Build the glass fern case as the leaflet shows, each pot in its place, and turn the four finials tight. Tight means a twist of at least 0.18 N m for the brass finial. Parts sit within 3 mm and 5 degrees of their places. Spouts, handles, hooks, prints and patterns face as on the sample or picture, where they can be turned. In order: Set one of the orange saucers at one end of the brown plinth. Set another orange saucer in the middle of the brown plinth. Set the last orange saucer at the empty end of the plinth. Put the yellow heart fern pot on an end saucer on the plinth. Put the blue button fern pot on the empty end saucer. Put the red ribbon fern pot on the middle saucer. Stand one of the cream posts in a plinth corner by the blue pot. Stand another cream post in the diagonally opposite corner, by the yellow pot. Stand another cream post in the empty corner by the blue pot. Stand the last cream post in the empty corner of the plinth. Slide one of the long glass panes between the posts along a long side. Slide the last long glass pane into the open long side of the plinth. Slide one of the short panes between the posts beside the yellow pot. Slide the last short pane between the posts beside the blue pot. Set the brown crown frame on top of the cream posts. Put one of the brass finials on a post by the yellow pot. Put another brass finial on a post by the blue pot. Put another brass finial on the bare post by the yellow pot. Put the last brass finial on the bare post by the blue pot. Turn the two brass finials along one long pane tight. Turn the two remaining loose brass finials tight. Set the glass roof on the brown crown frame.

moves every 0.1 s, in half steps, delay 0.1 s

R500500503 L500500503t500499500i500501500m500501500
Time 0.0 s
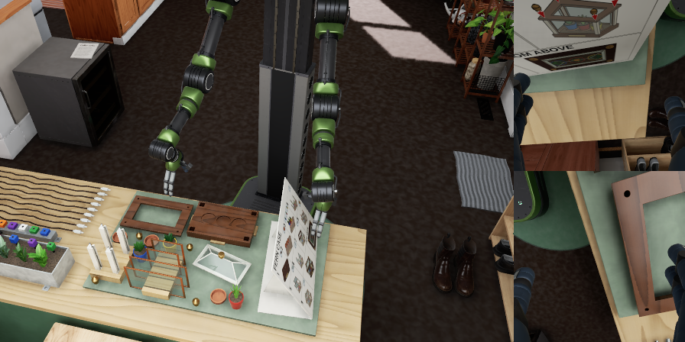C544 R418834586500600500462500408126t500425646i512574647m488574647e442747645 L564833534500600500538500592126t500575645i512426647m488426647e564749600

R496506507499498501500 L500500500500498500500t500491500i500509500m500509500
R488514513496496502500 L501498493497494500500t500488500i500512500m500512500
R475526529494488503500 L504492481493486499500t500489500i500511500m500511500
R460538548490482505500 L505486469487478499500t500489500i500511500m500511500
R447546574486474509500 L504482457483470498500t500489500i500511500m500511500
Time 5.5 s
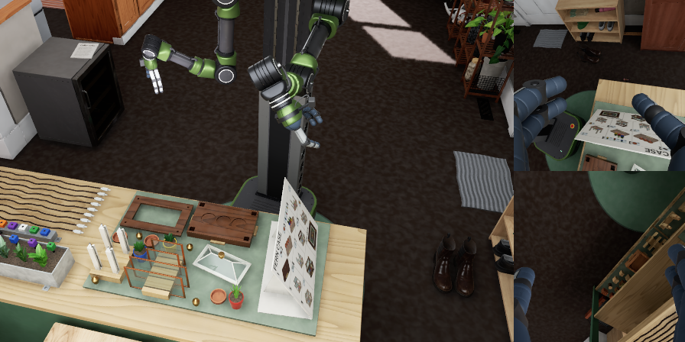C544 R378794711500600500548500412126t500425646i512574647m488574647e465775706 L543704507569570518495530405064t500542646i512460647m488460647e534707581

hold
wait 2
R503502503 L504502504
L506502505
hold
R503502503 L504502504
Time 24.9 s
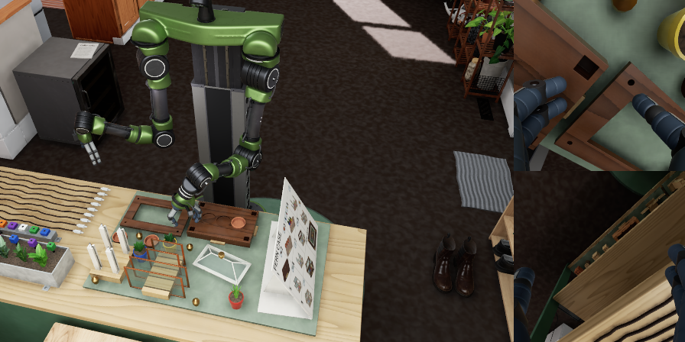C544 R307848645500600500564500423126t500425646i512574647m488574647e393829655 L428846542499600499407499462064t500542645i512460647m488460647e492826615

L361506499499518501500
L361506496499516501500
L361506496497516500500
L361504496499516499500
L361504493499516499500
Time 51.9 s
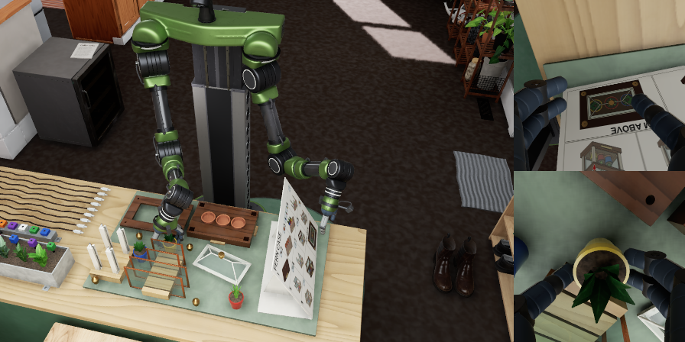C544 R417849518500600500588500547045t500469645i512531646m488532647e410814607 L568833529500600501456501410063t500541645i512461647m488460647e528821604

R510466512500494500500
R523460525500486500500
R539458540500476500500
R558460558500466500500
R572464573500458500500
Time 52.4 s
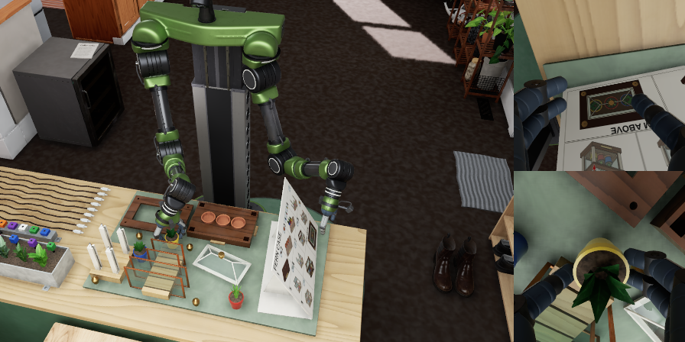C544 R422842522500600500584500554045t500469645i512531646m488532647e411815610 L568833529501600501456501410063t500541645i512461647m488460647e528821604

R580470584500452500500
R586474589500450500500
R588480591500448500500
R586486592501448499500
R581494587501452499500
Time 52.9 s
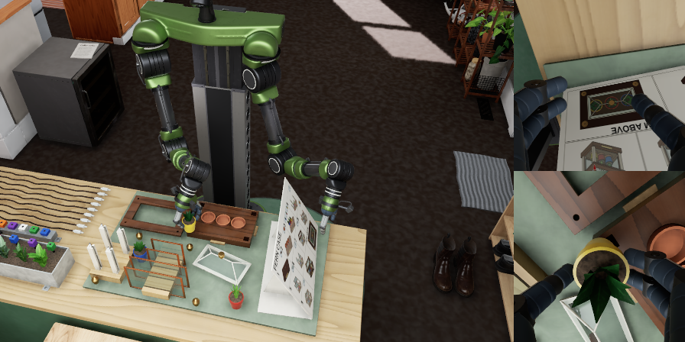C544 R437837537500600500564500577045t500469645i512531646m488532647e414820620 L568833529500600501456501410063t500541645i512461647m488460647e528821604

R570500577501458499500
R554504559501468499500
R537506543500476500500
R521504525
hold
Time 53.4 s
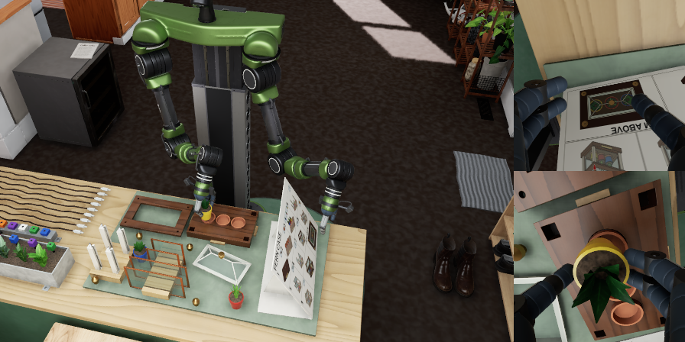C544 R451836551500600500539500592045t500469645i512531646m488532647e414823630 L568833529500600501456501410063t500541645i512461647m488460647e528821604

hold
hold
R499502501501500499500
hold
hold
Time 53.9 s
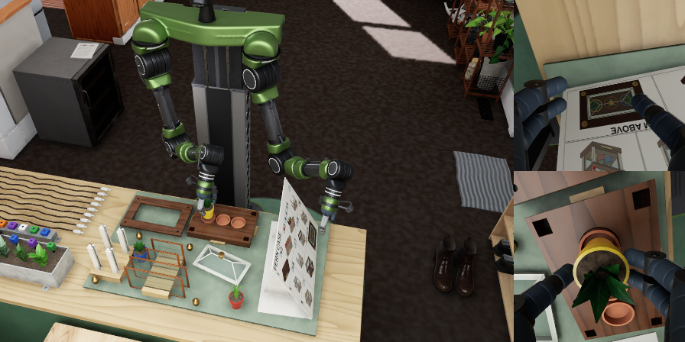C544 R452836552500600500538500593045t500469645i512531646m488532647e414823630 L568833529500600501456501410063t500541645i512461647m488460647e528821604

hold
R499504501
R499508501
R499516501501500499500
R499522501
R497524500
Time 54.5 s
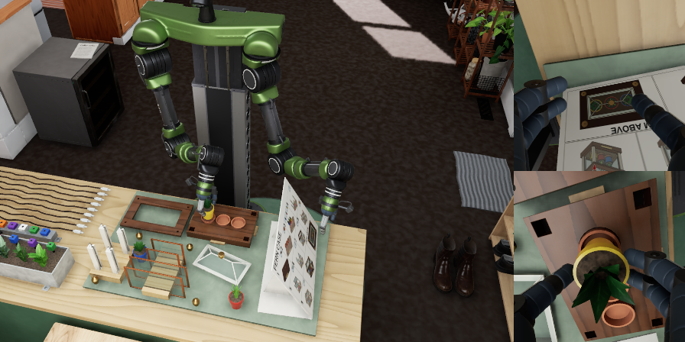C544 R452838552500600501538499593045t500469645i512531646m488532647e414823630 L568833529500600501456501410063t500541645i512461647m488460647e528821604

R499522501501500499500
R499518501
R499514501t500509498i500492498m500491498
Rt500503500i500497500m500497500
Rt500499500i500501500m500501500
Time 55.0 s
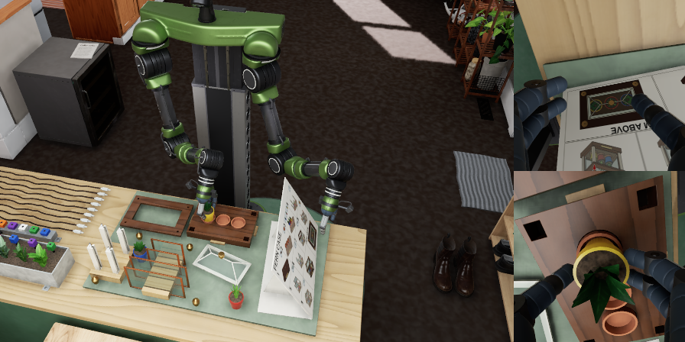C544 R452842552501600502538498593045t500469645i512531646m488532647e413824631 L568833529500600501456501410063t500541645i512461647m488460647e528821604

Rt500498500i500502500m500502500
Rt500497500i500503500m500503500
Rt500496500i500504500m500504500
Rt500495500i500505500m500505500
Ri500503500m500503500
Rt500497500i500502500
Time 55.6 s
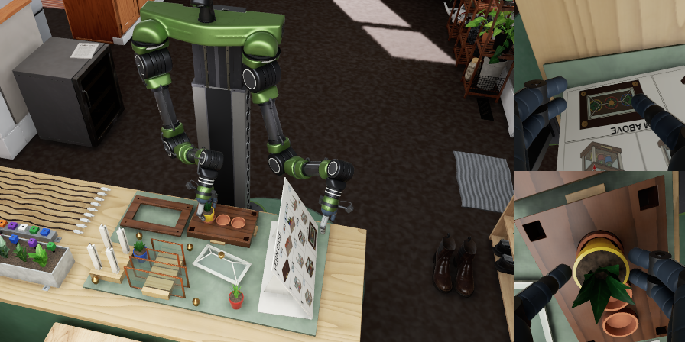C544 R452842551501600502538498593057t500463645i512537647m488537647e413824631 L568833529500600501456501410063t500541645i512461647m488460647e528821604

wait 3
R499494501
R499484501
R497468503
R493456504
R476450508499502501500
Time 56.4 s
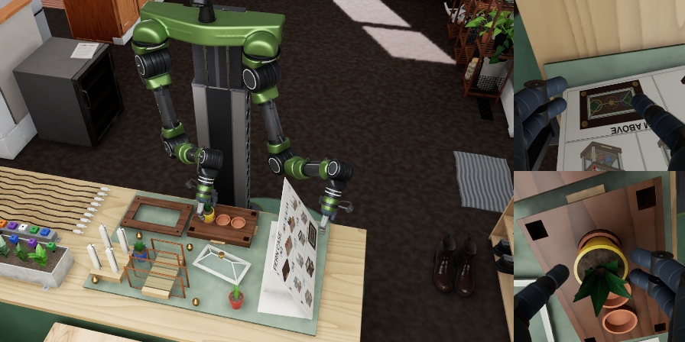C544 R452840552501600502538498593059t500461645i512538647m488537647e414824631 L568833529500600501456501410063t500541645i512461647m488460647e528821604

R456452508499504501500t500498500i500502500m500502500
R428462501499506501500
R406474486499508501500
R393484459497510503500
R388488436497512503500
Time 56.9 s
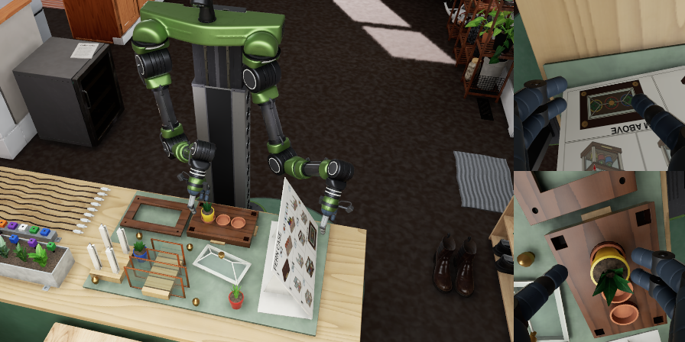C544 R442831551500600501540499591062t500460645i512539647m488539647e412823629 L568833529500600501456501410063t500541645i512461647m488460647e528821604

R387490416497514503500
R389490404497514503500
R395492399497514503500
R398492396496512502500
R405494391496512502500
